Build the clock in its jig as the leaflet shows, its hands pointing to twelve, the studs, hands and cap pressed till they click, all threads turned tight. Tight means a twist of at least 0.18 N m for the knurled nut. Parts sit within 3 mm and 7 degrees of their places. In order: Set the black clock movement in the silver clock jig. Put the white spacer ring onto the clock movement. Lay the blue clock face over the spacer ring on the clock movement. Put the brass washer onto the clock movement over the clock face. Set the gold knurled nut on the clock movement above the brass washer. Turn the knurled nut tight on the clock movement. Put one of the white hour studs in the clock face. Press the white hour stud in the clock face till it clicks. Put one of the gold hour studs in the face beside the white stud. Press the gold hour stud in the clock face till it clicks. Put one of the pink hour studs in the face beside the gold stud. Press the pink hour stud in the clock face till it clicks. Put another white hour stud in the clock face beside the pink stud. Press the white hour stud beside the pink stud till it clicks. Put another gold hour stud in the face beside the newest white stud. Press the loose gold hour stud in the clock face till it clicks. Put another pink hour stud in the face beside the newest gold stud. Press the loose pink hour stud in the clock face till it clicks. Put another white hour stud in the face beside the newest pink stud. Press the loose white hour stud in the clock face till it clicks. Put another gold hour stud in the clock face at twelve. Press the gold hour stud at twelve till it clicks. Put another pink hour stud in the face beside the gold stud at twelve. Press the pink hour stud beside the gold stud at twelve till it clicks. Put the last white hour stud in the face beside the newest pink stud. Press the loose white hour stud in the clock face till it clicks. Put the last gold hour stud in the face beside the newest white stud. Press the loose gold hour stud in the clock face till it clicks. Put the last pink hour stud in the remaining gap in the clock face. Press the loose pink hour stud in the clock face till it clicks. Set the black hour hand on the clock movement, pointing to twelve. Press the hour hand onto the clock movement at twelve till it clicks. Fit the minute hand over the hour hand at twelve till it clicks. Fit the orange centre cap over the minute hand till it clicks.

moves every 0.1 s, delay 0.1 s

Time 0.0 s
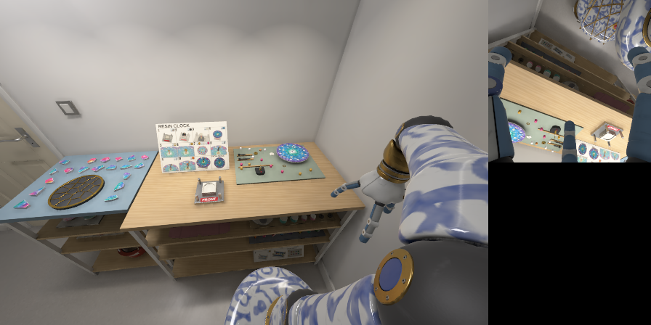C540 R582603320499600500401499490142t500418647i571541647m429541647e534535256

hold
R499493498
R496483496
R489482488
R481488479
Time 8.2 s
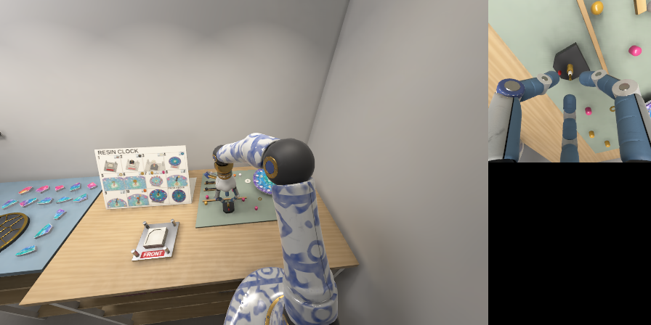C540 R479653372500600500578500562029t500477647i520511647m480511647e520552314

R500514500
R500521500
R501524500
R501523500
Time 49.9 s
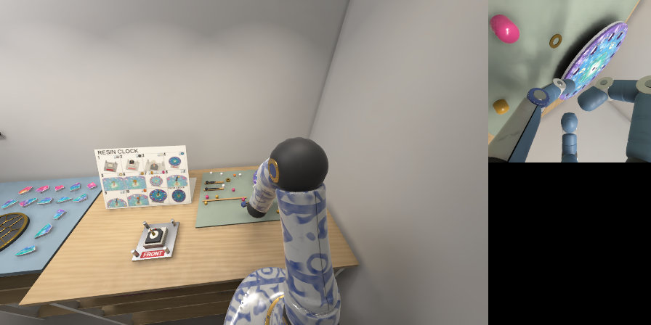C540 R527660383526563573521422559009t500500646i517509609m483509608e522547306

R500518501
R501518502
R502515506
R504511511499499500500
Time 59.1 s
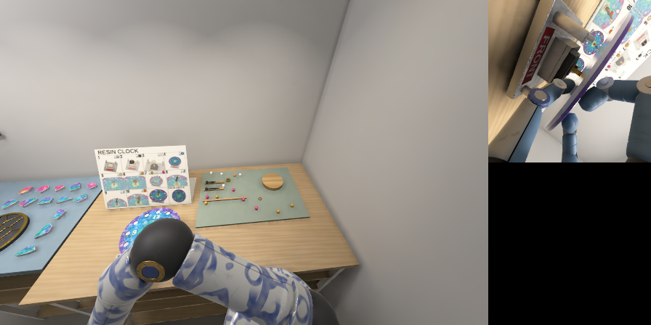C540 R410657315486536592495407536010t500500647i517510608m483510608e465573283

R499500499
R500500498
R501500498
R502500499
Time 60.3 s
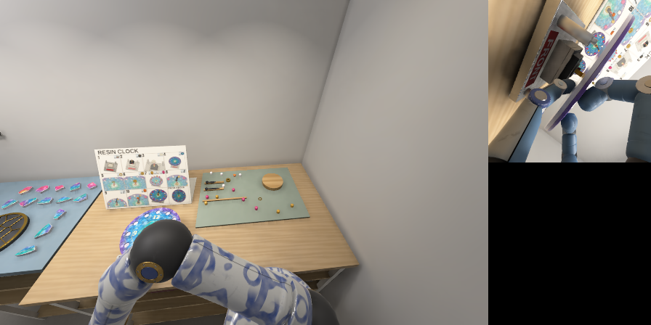C540 R410659315486536592495407536010t500500647i516509608m483509608e465574283

R501501498t500512492
R502501499
Rm500499500
R502500501
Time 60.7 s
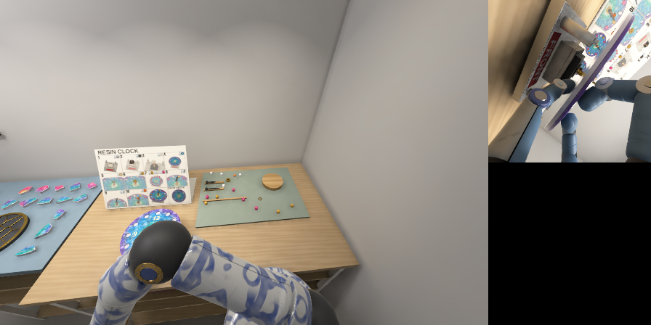C540 R410659315486536592495407536009t500500647i516509608m483509608e464575283

Ri501499501
R500501501
R499502500
hold
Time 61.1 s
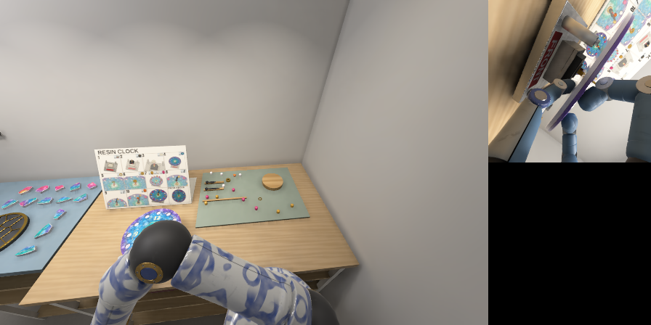C540 R410660315486536592495407536010t500500647i517509608m483509608e464575283

hold
Rt500512492
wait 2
R500500500
R500502500
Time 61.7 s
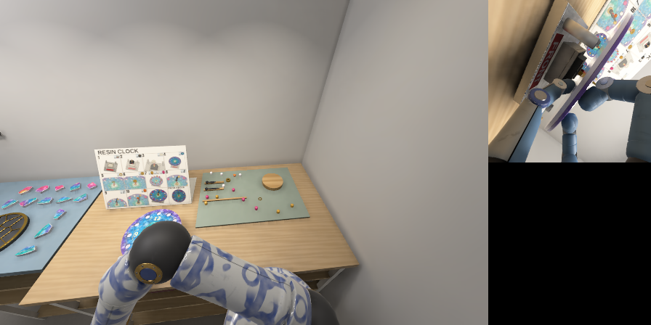C540 R410660315486536592495407536010t500500647i517510608m483510608e464575283

R501504500
R501504499
R500502500496500500500i500499501
R500501500492500499500
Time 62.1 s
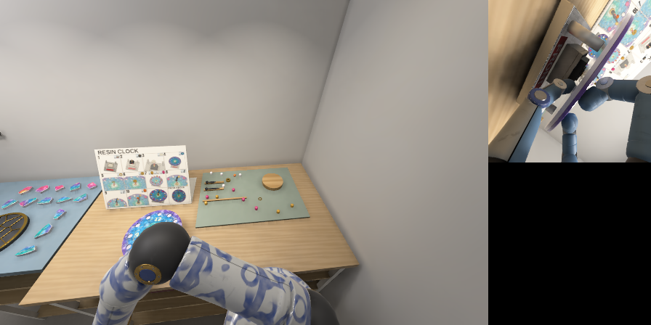C540 R410662315486536592495407536010t500500647i517510608m483510608e463577283

R501501501489500498500t500511493
R500501501489500498500
R500500501493500499500t500508495
hold
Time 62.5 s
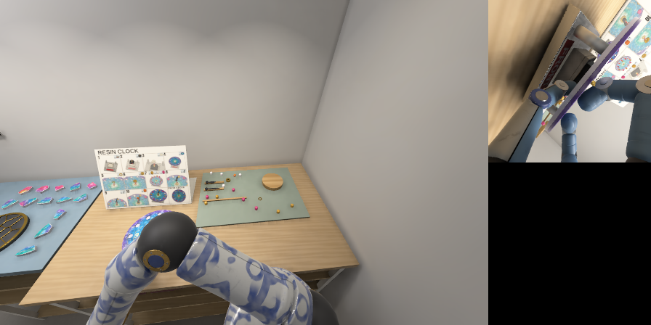C540 R410663315487549586493413549011t500504645i517509608m483509608e467573287

R500499500t500506496m500500501
Rt500505497
R500499500499500500500t500504497m500501501
R500500500493500499500i500500501
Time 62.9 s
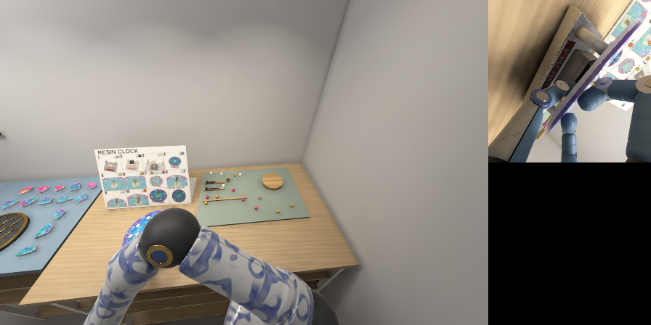C540 R410663315487552585493414551012t500504645i517509608m483509608e467572288

R501500500487500498500t500503498
R502500492489500498500t500502499
R503500482t500501500i500501500
R503499476t500499500
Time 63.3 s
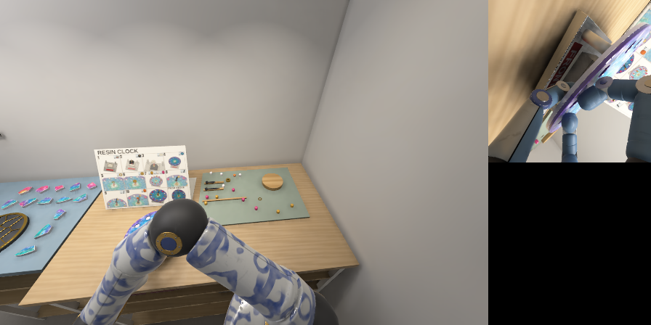C540 R410664313489563577491422562013t500506643i517509609m483510609e470569291

R504499475t500498501i500500499
R504500476t500497501i500500499
R503498477t500497502e497501493
R503488480t500497502e502496494
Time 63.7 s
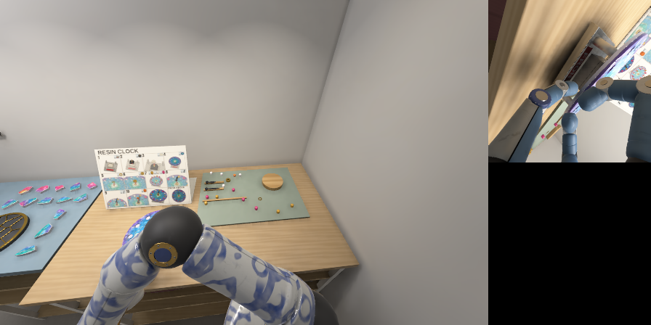C540 R412664302488563577491422562011t500503645i516510608m483510609e469569287

R503477485
R502468488
R501467492
R501478496
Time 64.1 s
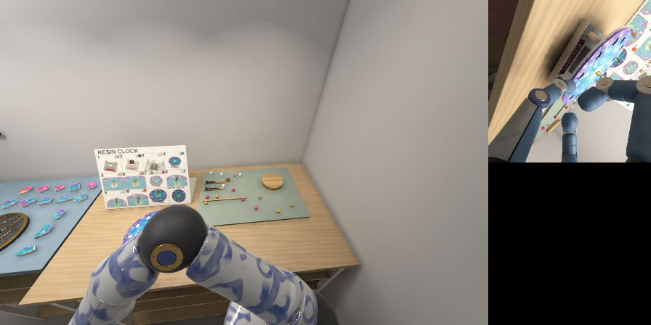C540 R413653296488563577491422562010t500501646i516510608m483510609e472565284

hold
hold
hold
hold
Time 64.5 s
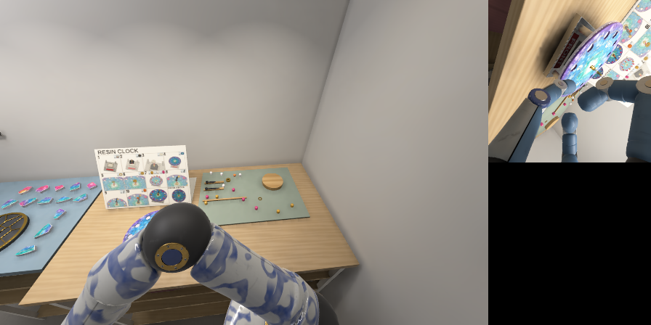C540 R413650295489563577491422562010t500501646i516510608m483510609e474562283

R499499503500500501500
R498498510499499502500
R496497521498499503500
R495495532498498505500e514489510
R495491542498497507500e520485510
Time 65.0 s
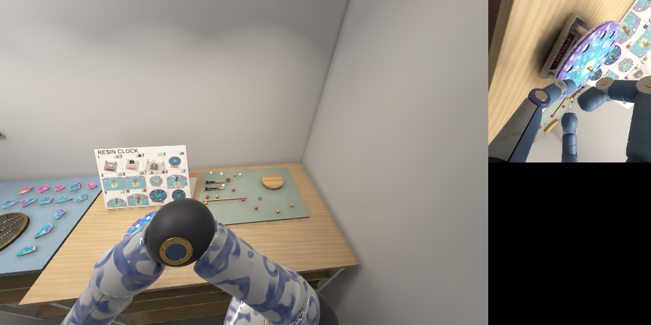C540 R412649300486564576492423563010t500501646i516510608m483510609e476561286

R498488552497497508500e526482512
R502485561497496508500e531481513
R508482567497495508500e536479511
R518479571498494507500e542478508
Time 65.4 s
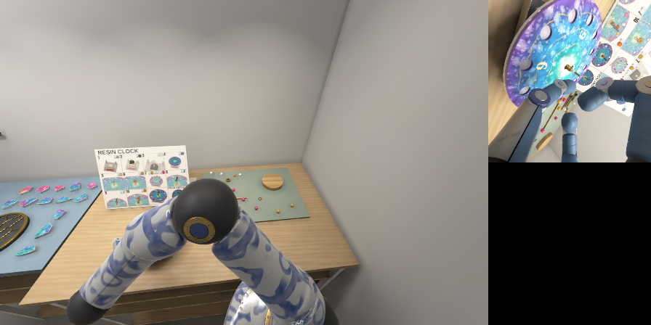C540 R410645321476564573497425566010t500501646i516510608m483510609e487554291

R530477572498493507500e545478503
R542476571498492506500e548478497
R551478566497490503500e545481494
R555485560497487499500e538486495
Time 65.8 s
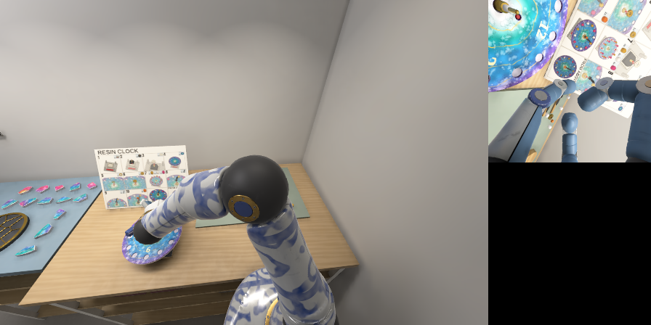C540 R421635352463563568498427568010t500501646i516510608m483510609e505544292

R559492554498483495500
R566497545498481493500
R571497534496481494500
R561494524494481496500
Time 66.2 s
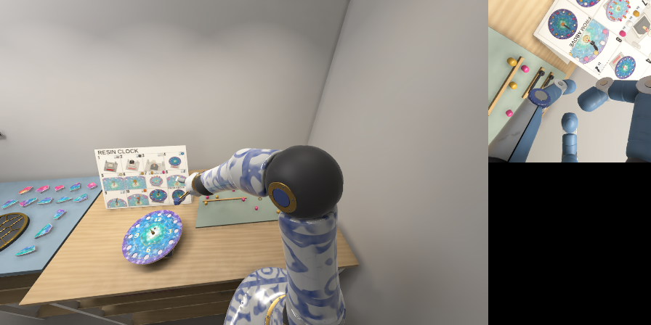C540 R447631375452568556479429567010t500501646i516510608m483510609e520540291

R542492518490483497500
R530494515486487495500e505507520
R534500513484491490500e504509524
R547503512483496485500e503509523
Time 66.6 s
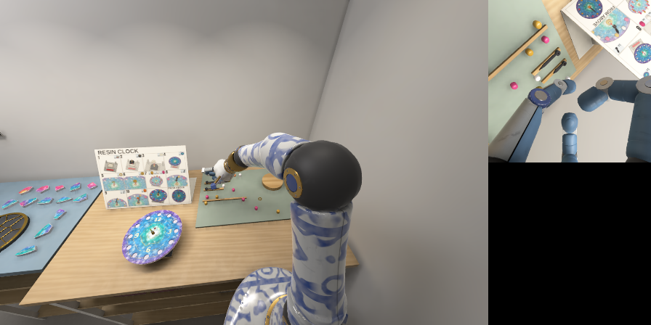C540 R467628383446577534458440568010t500501646i516510608m483510609e526541295

R558503510483501481500e503509520
R563502509485505479500e503509518
R564500507487507478500e503508516
R560498505489509480500e502507514
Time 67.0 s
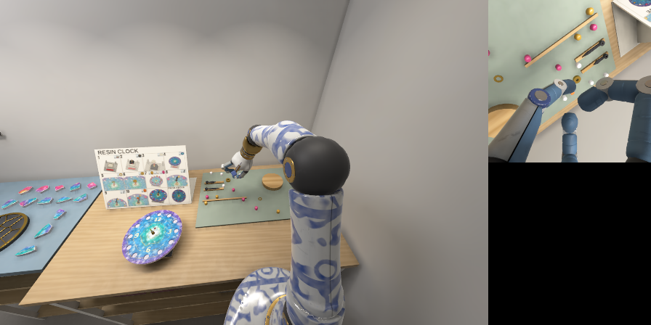C540 R491630387467593513447470579010t500501646i516510608m483510609e528544304

R552495504491509482500e502506512
R542494503493508485500e501506510
R530495502495507488500e501504507
R517497500497504493500e500503504
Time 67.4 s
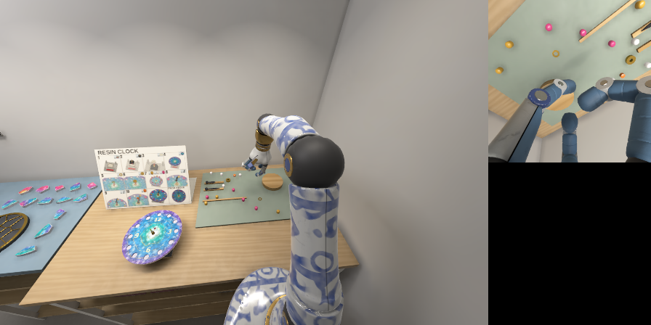C540 R516628388493600502453495588010t500501646i516510608m483510609e529547308

R505499500499501497500
hold
R498500500
hold
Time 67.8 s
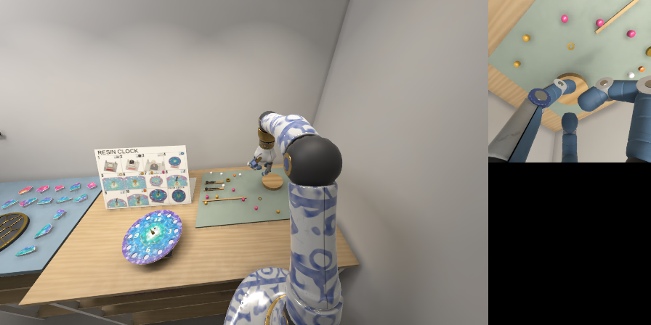C540 R521627388500600500456500590010t500501646i516510608m483510609e529547310

Rt500499500
Rt500491504i502501508m498501508
Rt500467509i513508528m487508527
Rt500443507i536521538m464521538
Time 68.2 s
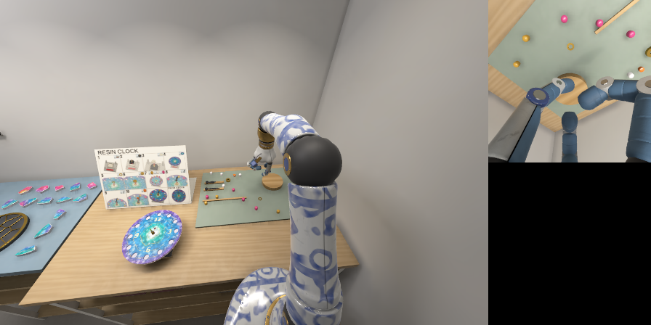C540 R520627388500600500456500590014t500495649i517510613m482510614e529547309

Rt500437499i549528528m451528528
Rt500449492i538522512m462522512
Rt500472492i523513500m477513500
Rt500488495m491505498
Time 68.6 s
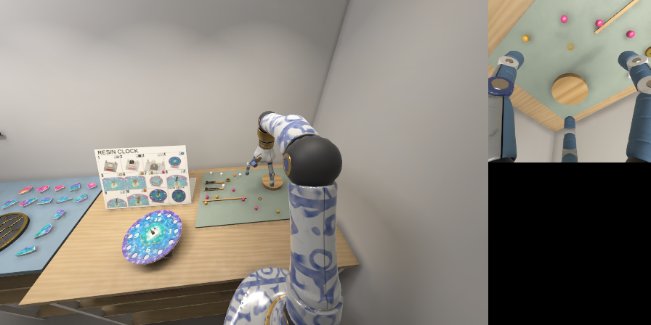C540 R520627388500600500456500590135t500425650i565538648m435538648e529547309

hold
R500499500t500501499i499500499m501499499
R500496500t500508500i494496500m506496500
R500492500t500513500i490494500m510494500
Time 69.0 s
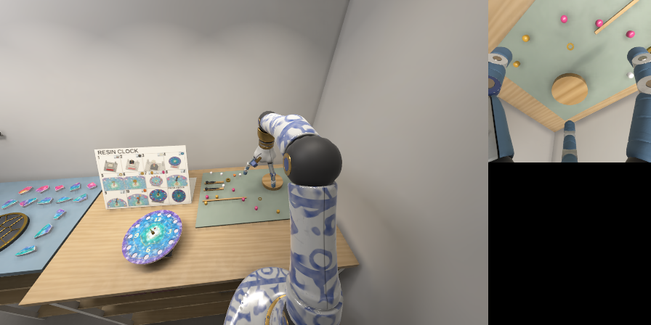C540 R520627388500600500456500590142t500420647i569540647m430540647e529547309

R500493500t500511500i490494500m510495500
Rt500508499i491495499m509495499
R500505500t500505500i491495500m509495500
R500513500t500504500i491494500m509494500
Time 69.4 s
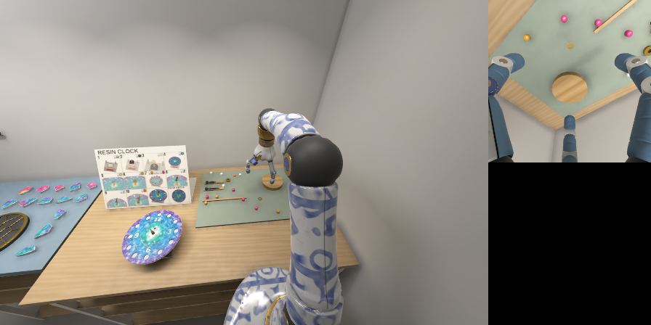C540 R520625388500600500456500590116t500434647i557533647m443533647e529547309

R500517500t500505500i490494500m510494500
R500517500t500507500i490494500m510494500
R500517499t500508500i490495500m510495500
R500518500t500508500i490494498m510494498
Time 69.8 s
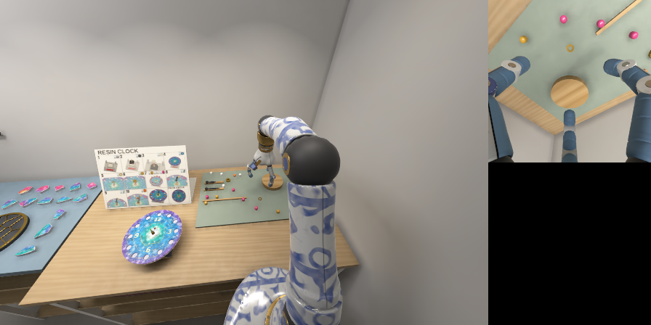C540 R520632388500600500456500590093t500441647i546526647m454526647e529548310

R500518500t500508500i490494494m510494494
R500517500t500508500i490494490m510494490
R500516500t500508500i489494488m511494488
R500517499t500511495i490494492m510494492
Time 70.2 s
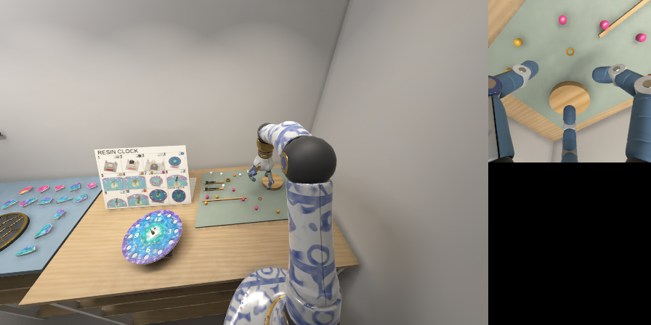C540 R520640388500600500456500590066t500451647i532518639m468518639e529549312

R501518499t500512491i490495496m510495496
R500517500t500511488i491495498m509495498
R500517500t500512490i495497499m505497499
R500517500t500510494i496498499m504498499
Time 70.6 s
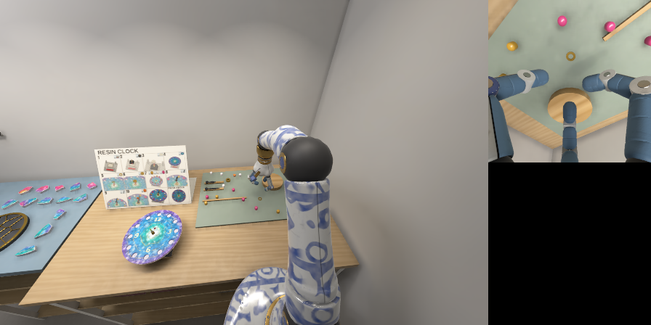C540 R520647388500600500456500590039t500466636i521512633m479512633e528551315

R500518500t500508498i498499500m502499500
R500517500t500505500
R500517500t500504500
R500517500t500504500
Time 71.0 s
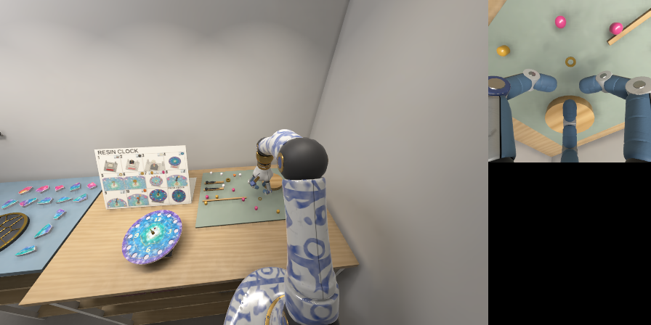C540 R520655388500600500456500590029t500475633i518511633m482511633e528553317

R500517500
R500517499
R500517499
R500517500
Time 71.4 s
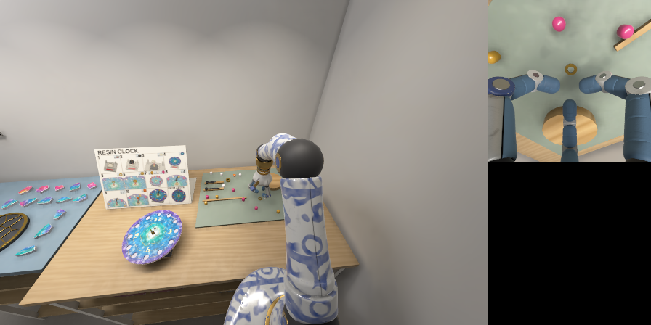C540 R520663388500600500456500590026t500479633i518511633m482511633e528555320

R500511500
R500504500
hold
hold
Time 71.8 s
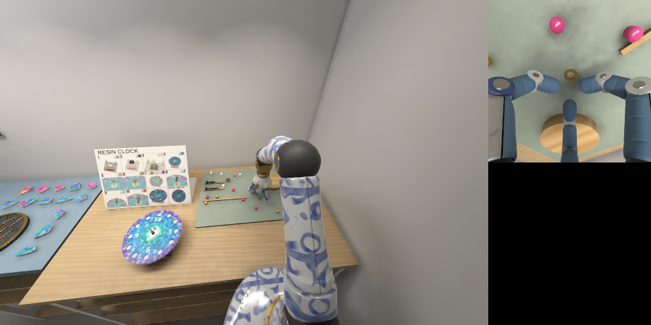C540 R520666388500600500456500590026t500479633i518511633m482511633e528557322

R499510499
R497519498
R497519499
R499512500
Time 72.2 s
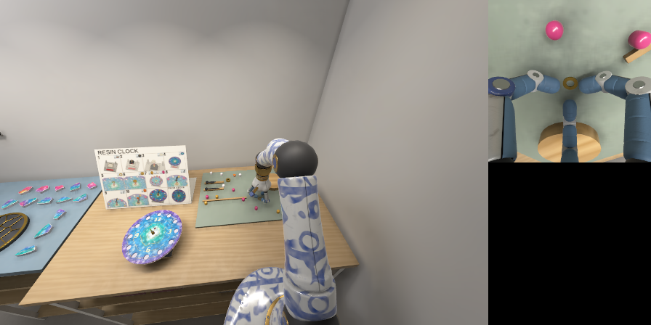C540 R520672387500600500456500590026t500479633i518511633m482511633e527559324

hold
hold
hold
Rt500504500i496497500m504497500
R500500500
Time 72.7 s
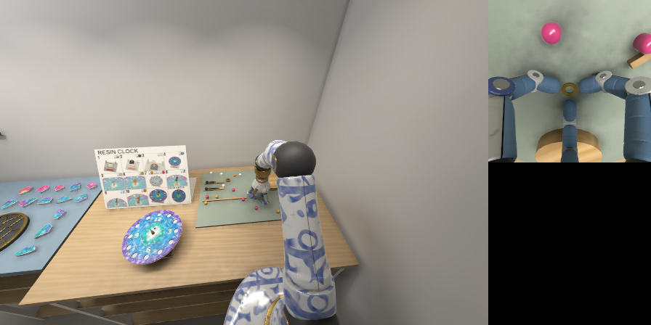C540 R520674388500600500456500590026t500479633i518511633m482511633e527560325

Rt500504500i496497500m504497500
Rt500504500i495498500m505498500
Rt500504500i495498500m505498500
Rt500504500i495498500m505498500
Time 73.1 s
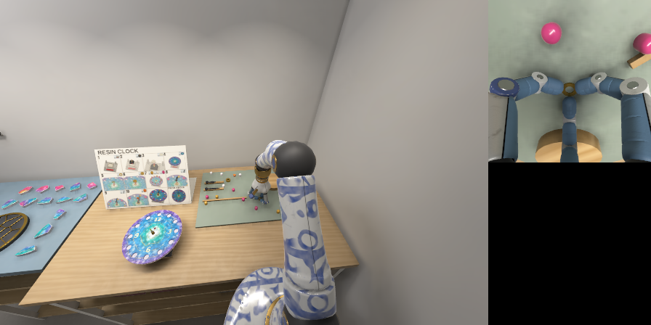C540 R520674388500600500456500590014t500484633i513507633m487507633e527560325

Rt500500499i498499498m502499498
Rt500502497i495497496m504497496
Rt500503497i495497495m505497495
hold
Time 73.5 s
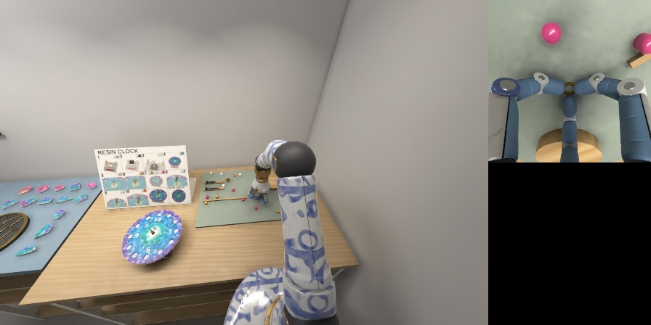C540 R520674388500600500456500590013t500484633i512507633m488507633e527560325

hold
R497486498m505497497
R491473496500499500500
R476471488500496500500
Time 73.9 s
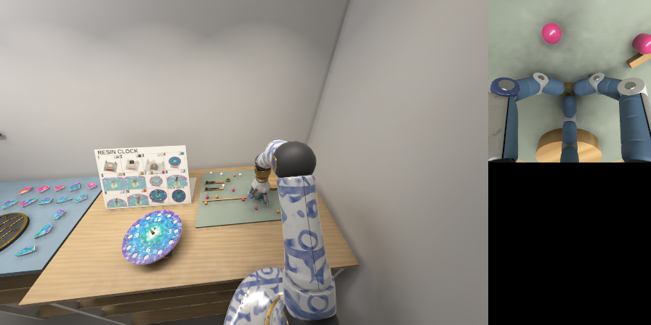C540 R519672387500600500456500590014t500484633i513507633m488507633e527559324

R462477481500493500500
R454481478500491500500
R452482477500491500500
R453483477499491500500
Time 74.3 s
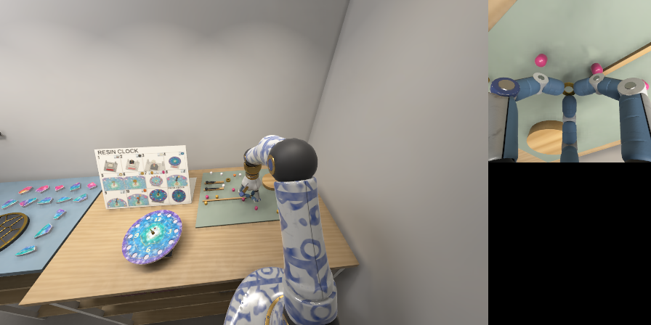C540 R505661381500600501448499585013t500484633i512507633m487507633e522553316

R453484477499491500500
R453485477500491500500
R452485477500491500500
R451486476499491500500
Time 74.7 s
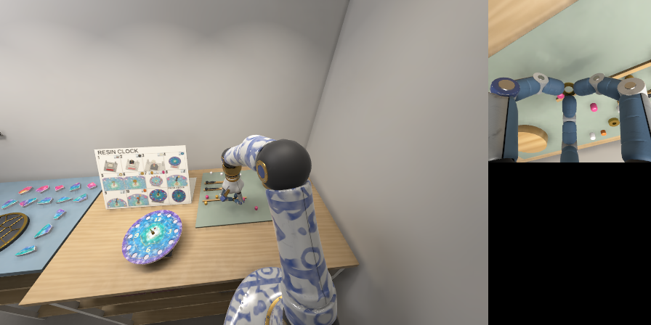C540 R485654371500600501437500578013t500484633i512507633m487507633e516549309

R451488477499492501500
R450490476500492501500
R451491476500491500500
R452492476500491500500
